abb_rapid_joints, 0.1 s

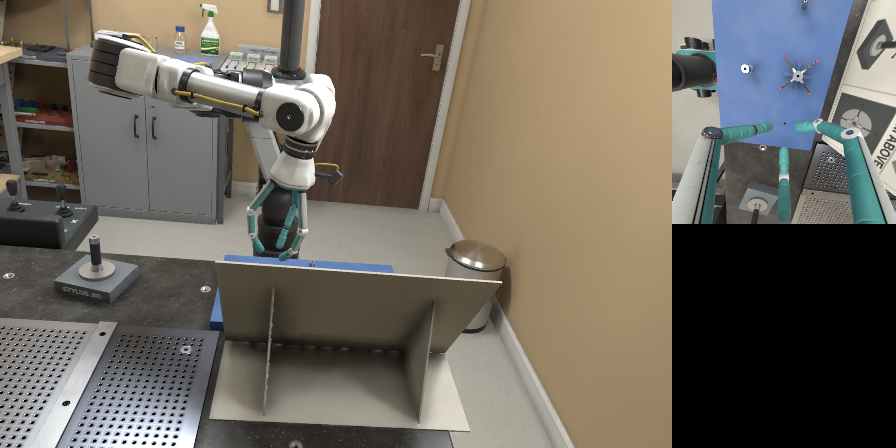R joints 117 26 -102 93 -75 94 -89, 513 -54 136, 0 -15 -99, 89 -45 7, 39, tips 0 -26 200, 22 13 199, -23 13 200. Torso joints 280. Base. Camera 1461 -139 680, -87 19 -45, 15 98 11
MoveAbsJ [116.7,25.9,-102.3,92.8,-75.2,94.4,-88.8], vmax, fine, tool0;
g_MoveTo 39.3;
Set_thumb [0.0,-26.2,199.5];
Set_index [22.4,12.9,199.3];
Set_middle [-22.6,13.3,199.8];
Set_torso [280.4];
Set_base [0.0,0.0,0.0];

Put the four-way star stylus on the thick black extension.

MoveAbsJ [113.0,20.5,-99.6,87.8,-75.8,91.2,-99.1], vmax, fine, tool0;
Set_thumb [0.0,-25.7,199.4];
Set_index [22.3,12.9,199.2];
Set_middle [-22.4,13.4,199.8];
